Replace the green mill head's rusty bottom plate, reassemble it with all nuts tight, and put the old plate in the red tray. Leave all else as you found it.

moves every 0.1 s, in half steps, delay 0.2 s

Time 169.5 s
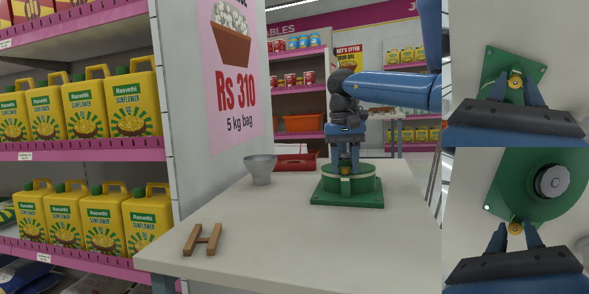C508 R596555495500600500411500453037e675502500 L576555454500600500400500509037e623502389

R500498500500390500500 L502498499500390500500
R500500500500392500500 L500500500500390500500
R500500500502392499500 L500500500500392500500
R500500500502390499500 L500500500500392500500
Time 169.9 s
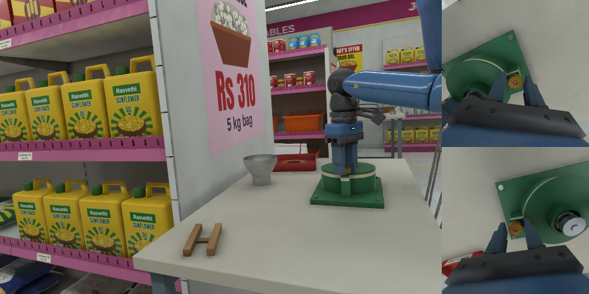C508 R596555495500600500475500403037e676502500 L576555454500600500427500432037e623502389

R500500500500390500500 L500498500500390500500
R500498500500390500500 L500498500500390500500
R500498500500392500500 L500500500500390500500
R500500500500392500500 L500500500500392500500
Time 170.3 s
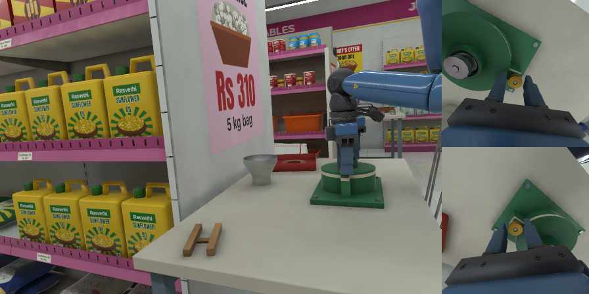C508 R596555495500600500556500417037e676502500 L576555454500600500502500400037e623502389

R500500500500390500500 L500500500500392500500
R500500500500390500500 L500498500500390500500
R500498500500392500500 L500498500500390500500
R500498500502392499500 L501500502501390502500
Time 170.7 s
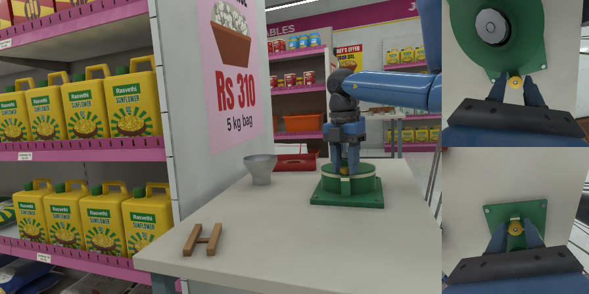C508 R596555495500600500599500486037e676502500 L576555454500600499575499434037e622502389

R500500500502390499500 L500500500501390502500
R500500500500390500500 L500500500500392500500
R500500500500398500500 L500500500500400500500
R500500500500438500500 L500500500500438500500
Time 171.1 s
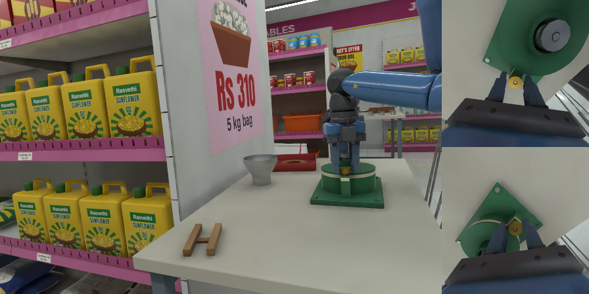C508 R596555495500600500577500564037e675502500 L576555454500600500599500512037e622502389

R500500500500478500500 L500498500500478500500
hold
hold
R500498500500502500477 L502500499500500500477
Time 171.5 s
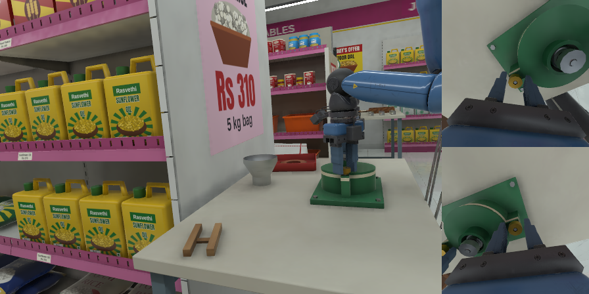C508 R596555495500600500556500583037e675502500 L576555454500600500592500539037e622502389

hold
L500500500
hold
hold
hold
